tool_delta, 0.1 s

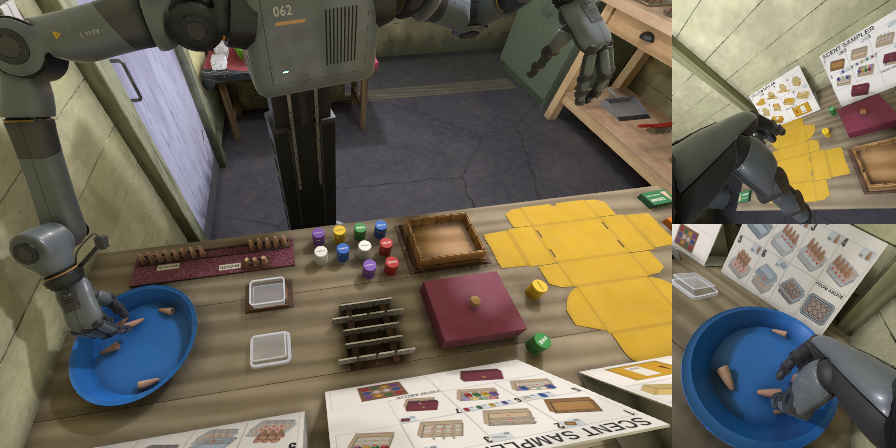R -482 690 272, 19 98 11, 30 5 -95, 9, tips 17 29 124, 25 64 125, 6 43 75, -13 40 67. L 442 325 615, 1 100 -1, -50 1 86, 96, tips 17 13 122, 29 -106 123, 6 -107 125, -18 -107 121. Base. Camera 1551, 0 78 62, 100 1 0

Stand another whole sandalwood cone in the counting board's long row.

R499500502500500500501t500500500i500500500m500500500r500500500 L500500500 B500500500
